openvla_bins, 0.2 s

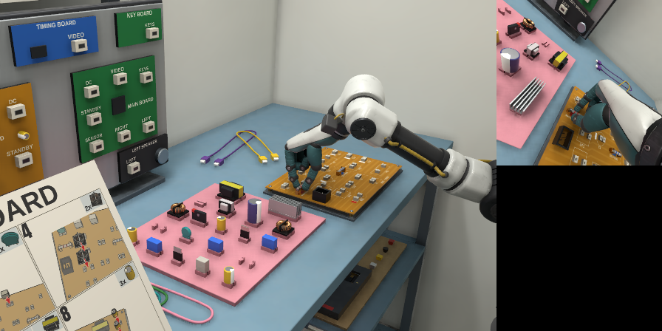R 109 36 1067, -3 92 40, -84 -24 49, 0, tips 15 37 124, 16 56 126, 7 44 70, -10 40 62, -21 39 56. Base. Camera 489, 3 -92 -40

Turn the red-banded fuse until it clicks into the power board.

128 128 128 128 128 128 17 128 125 128 127 132 127 128 128 129 128 128 130 128 128 129 128 128 128
